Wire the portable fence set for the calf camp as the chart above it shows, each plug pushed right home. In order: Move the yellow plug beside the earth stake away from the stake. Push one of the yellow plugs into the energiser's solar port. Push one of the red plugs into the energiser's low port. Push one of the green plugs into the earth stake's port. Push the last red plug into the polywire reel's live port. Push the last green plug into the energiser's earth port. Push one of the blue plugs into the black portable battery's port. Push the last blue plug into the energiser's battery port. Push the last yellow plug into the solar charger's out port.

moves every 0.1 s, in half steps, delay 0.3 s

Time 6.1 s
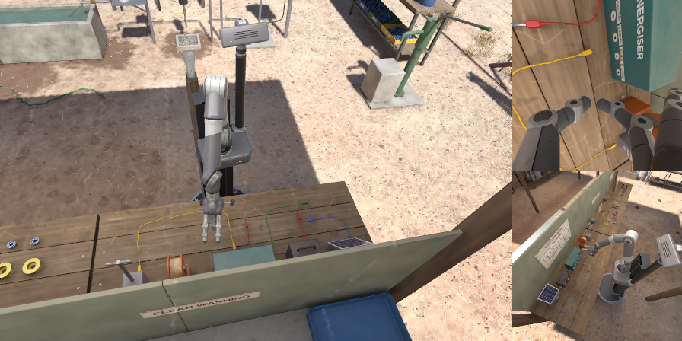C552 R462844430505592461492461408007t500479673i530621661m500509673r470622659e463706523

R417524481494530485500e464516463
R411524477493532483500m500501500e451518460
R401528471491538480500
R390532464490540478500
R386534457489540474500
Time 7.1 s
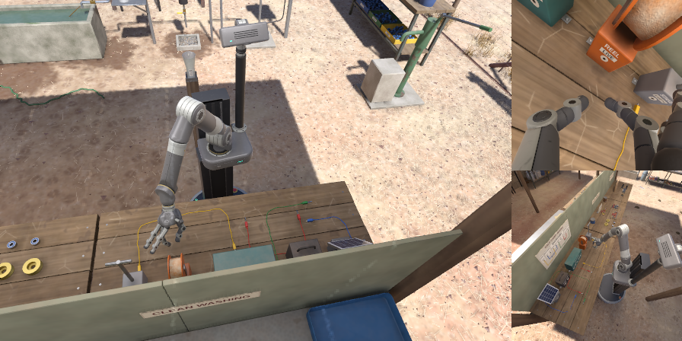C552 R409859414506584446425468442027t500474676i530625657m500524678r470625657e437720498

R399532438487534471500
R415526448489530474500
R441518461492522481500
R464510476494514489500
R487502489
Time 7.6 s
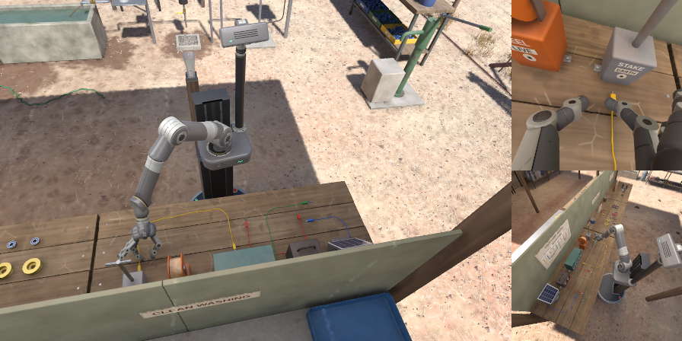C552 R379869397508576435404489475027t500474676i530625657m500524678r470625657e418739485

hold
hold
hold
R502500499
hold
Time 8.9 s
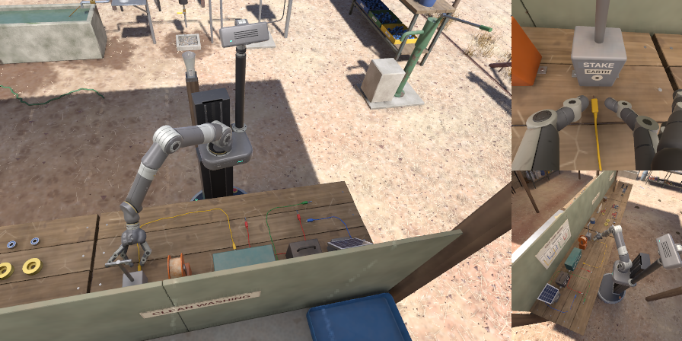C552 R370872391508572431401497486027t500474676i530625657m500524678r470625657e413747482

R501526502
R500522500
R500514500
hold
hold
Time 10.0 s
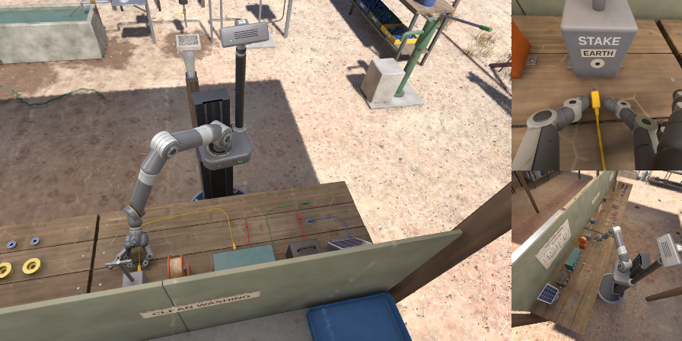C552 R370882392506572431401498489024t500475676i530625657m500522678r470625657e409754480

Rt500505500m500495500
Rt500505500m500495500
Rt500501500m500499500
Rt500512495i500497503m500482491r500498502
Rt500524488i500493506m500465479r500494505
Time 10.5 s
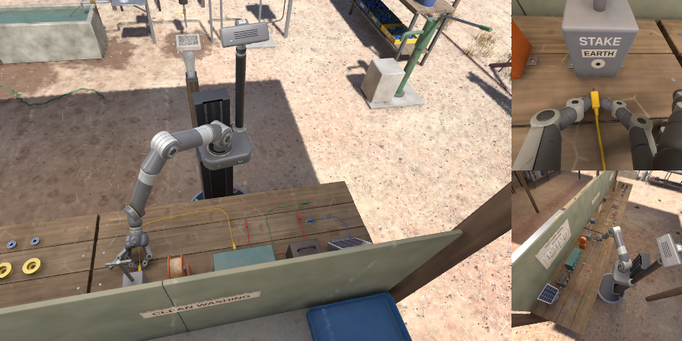C552 R370882392506572431401499489014t500478676i530625657m500515678r470625657e409754480

Rt500533482i500493506m500455469r500491508
Ri500492506m500457471r500491507
Ri500492506
Rt500531484i500492506m500456472r500492506
Ri500492505r500492506
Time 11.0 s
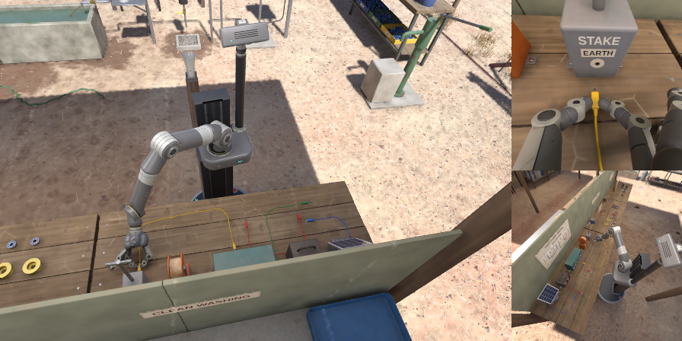C552 R369883392506572431401498489008t500481675i530619662m500512677r470621660e409754480

Ri500492505
Ri500492505r500492506
Ri500492505
Ri500492504r500492506
hold
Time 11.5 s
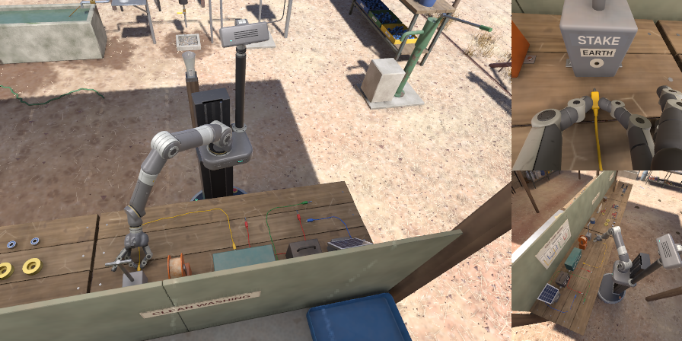C552 R369882392505572431401497489008t500481675i530607670m500512677r470618663e410753480

R502502499
R495488503498502496500i500496502r500492506
R481474508498504496500
R452478517501510497500r500492505
R425490524501516497500t500526487i500497501m500462477r500494504
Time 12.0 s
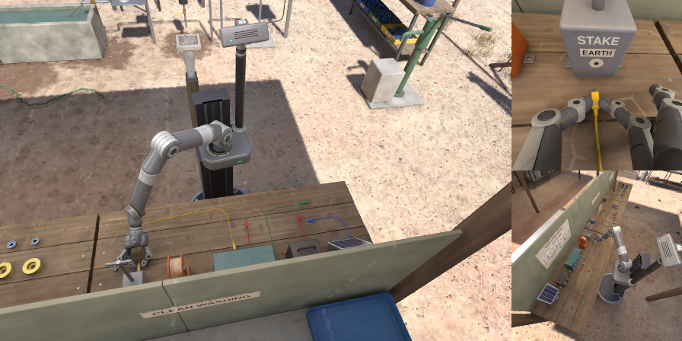C552 R369882392504572431401496490008t500481675i530598675m500512677r470615665e410753480

R414498530499518498500t500521491i500495502m500469484r500493504
R416500529499518498500t500516494i500494502m500476489r500492504
R426502526500516500500t500514495i500497501m500479491r500496502
R436506521501514502500i500501499r500497501
R459516513i500503499r500498501
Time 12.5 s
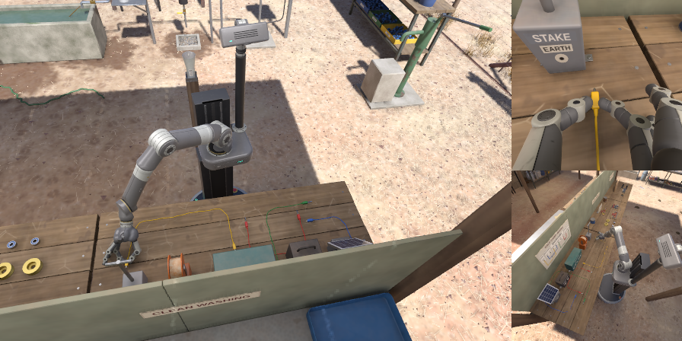C552 R352879398497572430400498502008t500481675i530592678m500512677r470604673e406753483

R483524507500504500500
R497520504t500517493i500503499m500477489r500497501
Rt500520491m500472486
Rt500523489m500468482
Rt500526488m500464479r500495502
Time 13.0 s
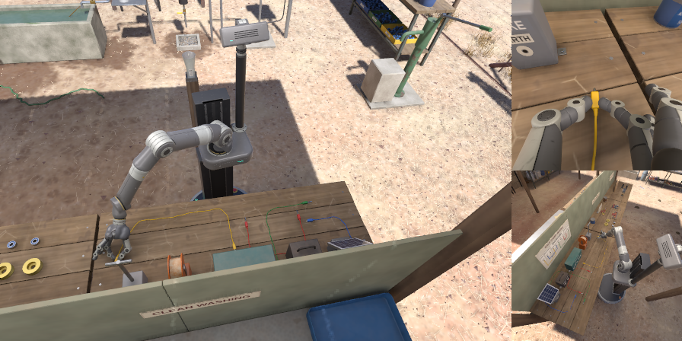C552 R340880402490572431401496510009t500480675i530593677m500513677r470600674e402757483

Rt500521491m500470484r500496502
Rt500507498m500489496r500499501
Rt500499500m500501500r500501500
Rt500497500m500502500
Rt500497500m500503500
Rt500497500m500502500r500499500
Rm500502500
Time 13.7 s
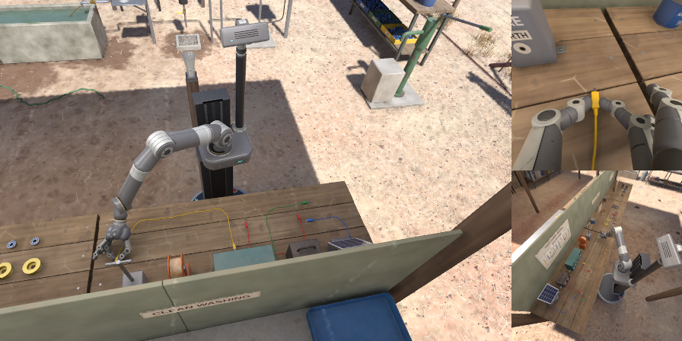C552 R340881402489572432401494510012t500479676i530594677m500514678r470600674e403757483

Rt500500499
Rr500498501
Rt500501500
R500508504t500498500i500506497m500506500r500501499
R503490505499502494500t500497500i500516491r500506497
R512468505503502496500t500497500i500517491m500506500r500515491
R542446507511502503500i500516490r500518488
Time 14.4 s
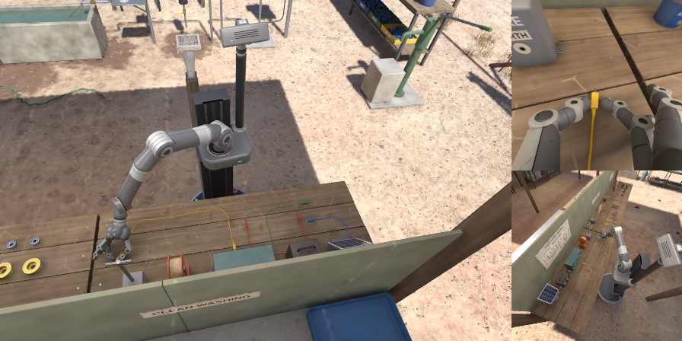C552 R340881402489572431401495510017t500477675i530594677m500517678r470601673e403757483

R574438510519502510500t500498501i500514491r500516489
R592444512525504514500i500513491r500511492
R597454512530504513500i500510492
R592466512528502510500r500502498
R584478512526500506500i500503497e593466491
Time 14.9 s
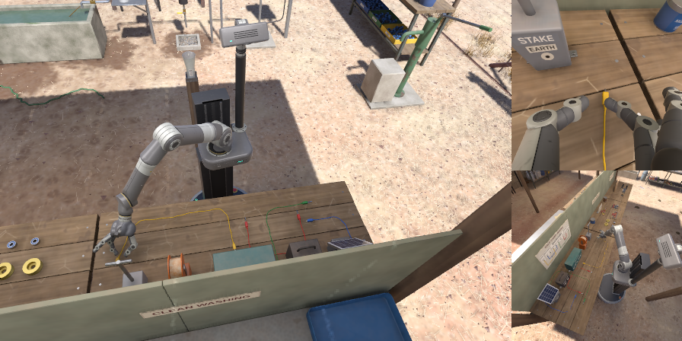C552 R350870404484578439401489512027t500474676i530617663m500524678r470621660e413745484

R579488512525500505500i500505496r500503497e594480484
R582492513527498504500e604490478
R595494513529498503500i500503497e608496481
R603496515530498500500e601498489
R611496517524496498500e590494499
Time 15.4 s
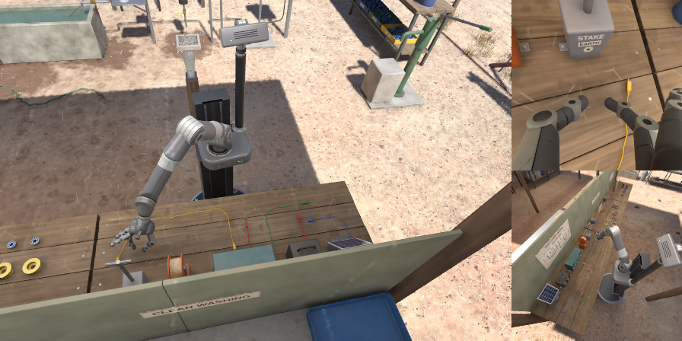C552 R374863408477588459403479509028t500473676i530623659m500524678r470622660e439731482

R618500521517496498500e587488510
R624500524509494500500e583482524
R627500525503494501500e572476536
R624502524494492501500e557472547
R621502523485492501500
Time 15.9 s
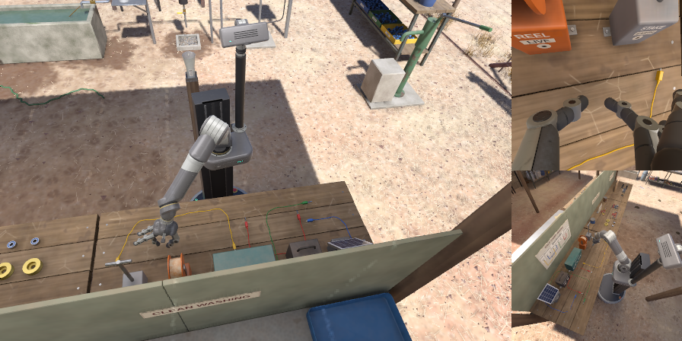C552 R403862413478595477402478502028t500473676i530625657m500524678r470622659e465729482

R618502525479492500500
R615502525476490497500
R598504522477490494500
R581504520480492493500e447478524
R578504515482492492500e464488513
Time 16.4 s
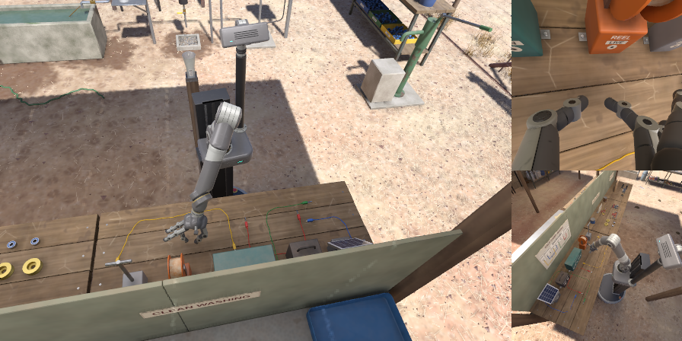C552 R437862420479591463403477498028t500473676i530625657m500524678r470622659e478720495

R590508515480490488500e466496500
R596512519476488485500
R599520520477488483500
R602532520478486480500
R589534518482488480500
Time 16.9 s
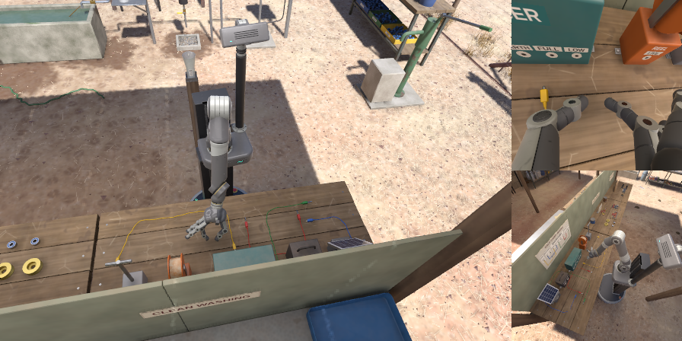C552 R462863424489582444402483493028t500473676i530625657m500524678r470622659e469715501

R562528514489490483500
R534516509492494489500
R513508502
hold
hold
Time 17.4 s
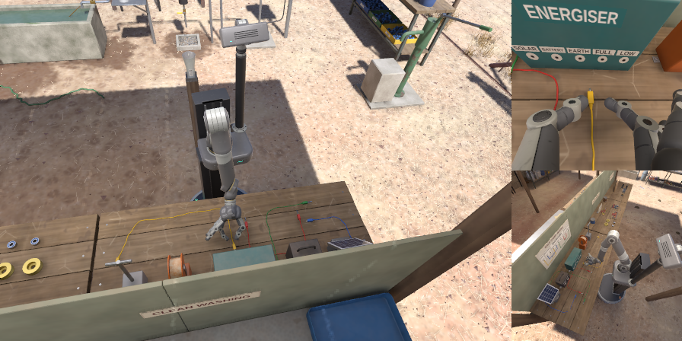C552 R485870429508572432401496485028t500473676i530625657m500524678r470622659e467722490

hold
R498500501
hold
R496500502
hold
hold
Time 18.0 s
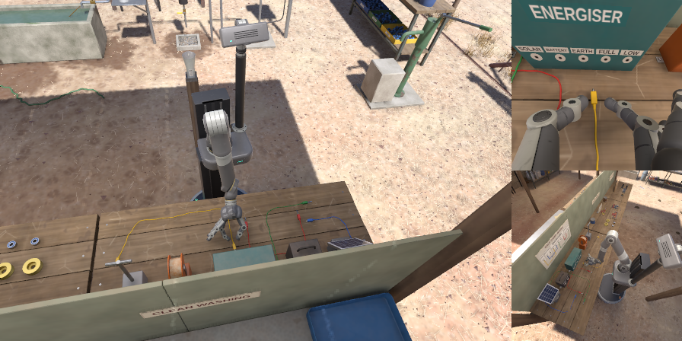C552 R486871429509572431401498485028t500473676i530625657m500524678r470622659e466724488

hold
R504516491
R507532483501502502500
R507538480503504501500
R508534485502504499500
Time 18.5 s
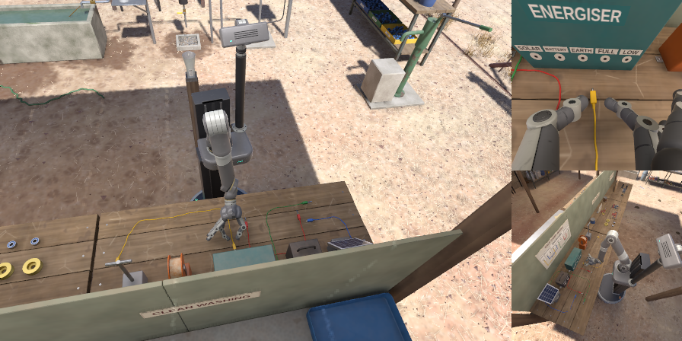C552 R486871429509572431401498485028t500473676i530625657m500524678r470622659e466724488

R504526491
R502522495t500505500m500497501r500503498
R501522497t500506500m500496501
R501520502
R499510503t500506500m500494500
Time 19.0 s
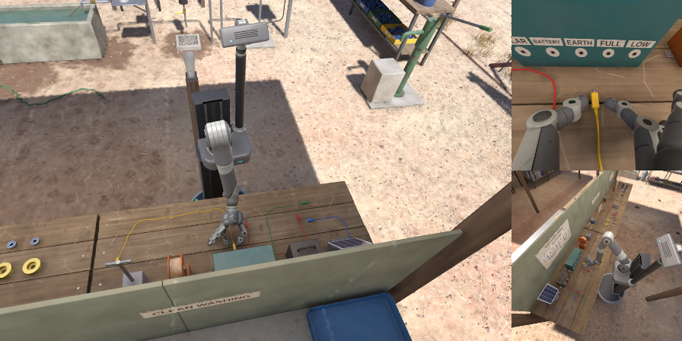C552 R487879425507572431401498487028t500473676i530625657m500524678r470622659e468732479

R496508502501502502500t500505500m500494500
Rt500505500m500494500
Rt500506500m500494500
Rt500503499m500498499
R494510501t500513494i500497503m500481491r500497503
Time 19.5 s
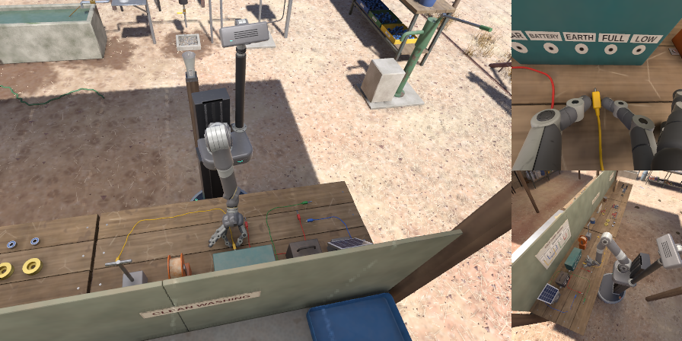C552 R488882425508572431401498487016t500479676i530625657m500518679r470624657e469735476

Rt500525488i500493506m500464480r500493506
Rt500534481m500454469r500493506
Rt500533482i500492506m500455470r500492506
Ri500492506m500456471r500492506
R498504501t500532484i500492506
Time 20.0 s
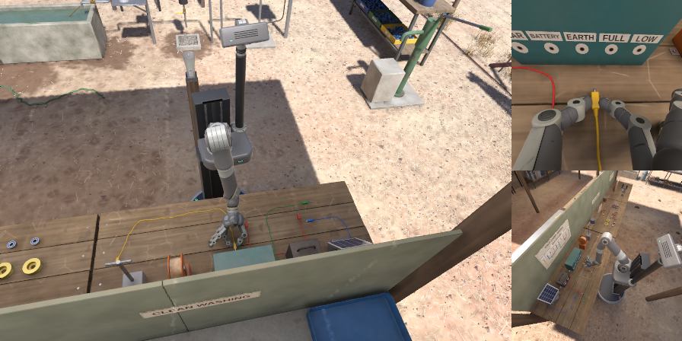C552 R488882425508572431401498487009t500481676i530622659m500513677r470623659e469735476

R500486500i500492505r500492506
R507460501i500492505r500492506
R526432502t500529485i500492505m500458473r500492505
R548416504t500525489i500492505m500464480r500492505
R569412502t500519492i500492505m500472486r500492505
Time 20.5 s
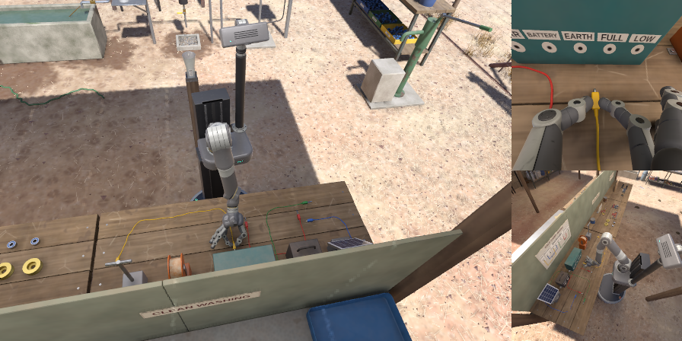C552 R488881425506572431401497488008t500482675i530610668m500513677r470616664e469734477

R583422503500502500500i500493504r500492505
R595472504t500523490i500496502m500467482r500492505
R599526503t500520491i500499500m500472485r500491504
R586558495500502500500i500499500m500472486r500493503
R566560487t500515494i500499500m500479490
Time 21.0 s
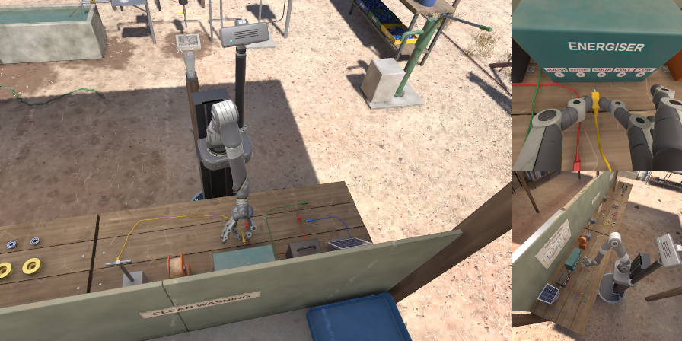C552 R502860426506572431401497488008t500481675i530599675m500513677r470604672e476717499

R540540477t500517493i500498501m500476488r500497501
R518518470t500520491m500471485r500499501
R505506479t500523489i500498500m500467481
R501502493m500468482r500499500
Rt500517493i500497501m500475488r500497501
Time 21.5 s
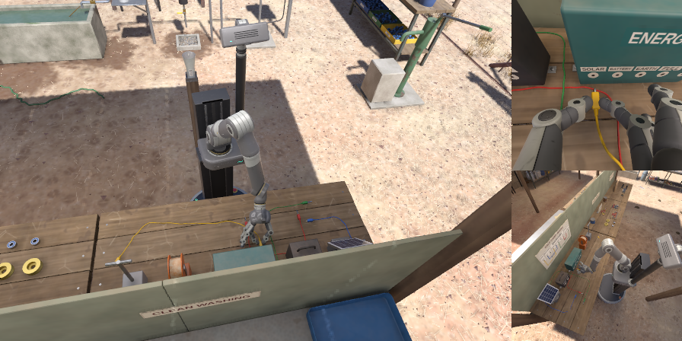C552 R523871423505572431401497490009t500481675i530596676m500513678r470595676e492728490

Rt500515494m500479490r500498500
R499498498i500499500r500501500
R502498487497500499500i500501500m500478490
R504498478
R505498475
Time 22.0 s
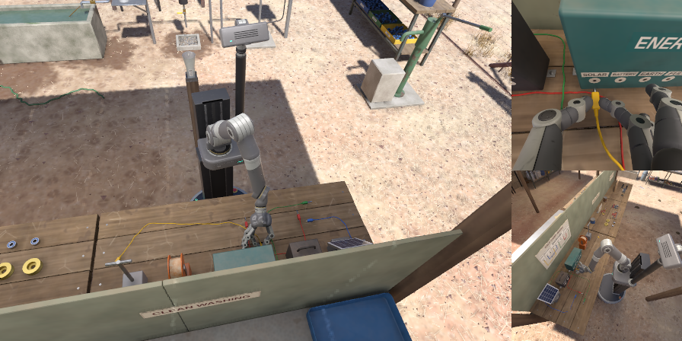C552 R523872420505572431401497490009t500481675i530592677m500513678r470592677e492730488

R505498479500502500500
R504500482500504500500
R505500479500506500500t500517493i500501499m500476488r500501499
R506502474500508500500t500520491m500471485
R506502469498508501500t500523490m500466482
